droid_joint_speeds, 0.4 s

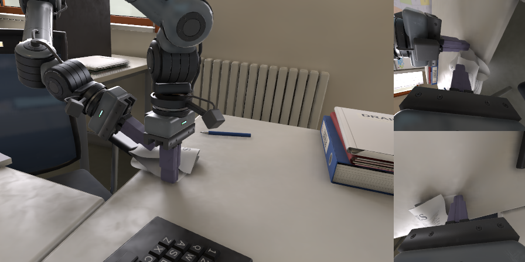R joints 52 10 -90 51 -59 -24 -40, 483 -86 13, 1 0 -100, -28 -96 -1, 0. L joints -3 -2 -57 69 47 -13 105, 429 -35 49, 87 -8 -49, -49 5 -87, 0. Torso joints 530. Base. Camera 599 -557 291, -14 92 -36, 98 18 7

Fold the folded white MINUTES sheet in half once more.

[0.00, 0.00, 0.00, 0.00, 0.00, 0.00, 0.00, 1.00, 0.15, -0.16, 0.03, -0.46, -0.06, 0.14, 0.20, 1.00, -0.001, 0.000, 0.000, 0.000]
